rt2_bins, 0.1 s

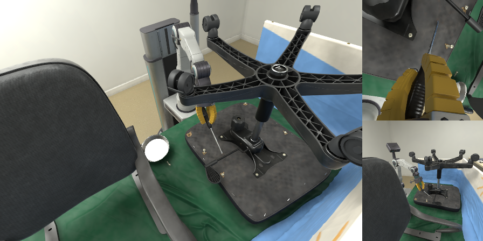R 413 -115 914, 34 -11 -94, 59 -75 30, 22. Camera 837 -494 1549, -59 33 -74, 56 82 -9

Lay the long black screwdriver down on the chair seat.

0 124 129 122 131 136 128 255
